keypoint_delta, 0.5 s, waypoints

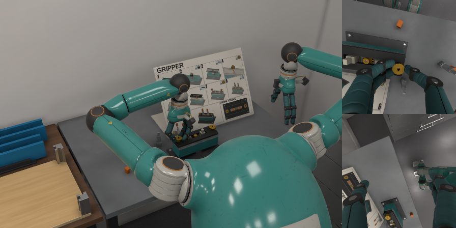R 415 872 1276, 0 100 -1, 20 -1 -98, 126, tips 0 -75 146, 12 74 147, -12 74 147. L 29 962 1220, -1 100 0, -82 -1 -57, 18, tips 0 19 146, 12 -16 146, -12 -16 146. Base. Camera 1060, 0 57 82, 100 0 0

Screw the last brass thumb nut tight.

R500500500i500500500 L500496501519501478484501520t500503499i500496500m500496500 B500500500
